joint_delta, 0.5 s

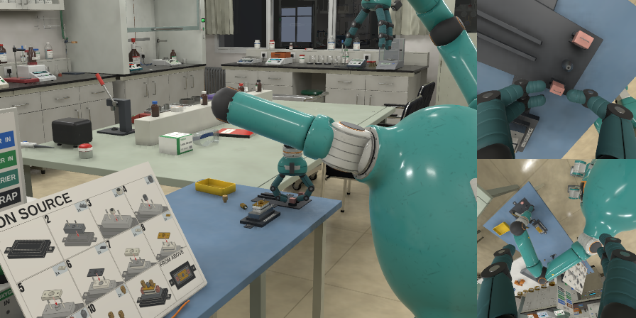R joints 163 35 -51 69 132 -115 -91, 283 64 507, -3 26 -97, -99 -14 -1, 126, tips 0 -75 146, 12 74 147, -12 74 147. L joints 125 73 -101 118 -82 69 -51, 457 192 19, -1 -1 -100, -48 -88 1, 28, tips 0 23 129, 12 -22 130, -12 -23 130. Torso joints 370. Base. Camera -1019 911 567, 91 -33 -24, -35 -94 -1

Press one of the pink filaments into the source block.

Rm500500500 L496498499500495496502497t500495501i500505500m500506500 B500500500
